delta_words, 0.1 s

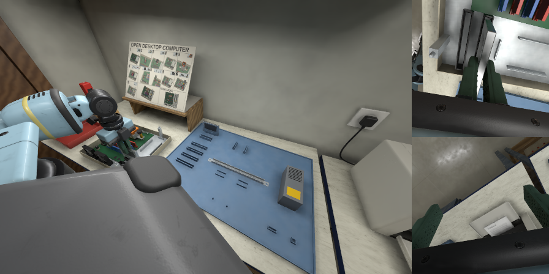R 402 109 -229, 0 100 0, -66 0 75, 110. L -322 410 388, 0 100 0, 42 0 91, 9. Base. Head 49 41. Camera 509, 0 66 75, 100 0 0

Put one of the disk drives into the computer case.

L down 5 away 1 tipaway 0 close 9 B500500500 E499500
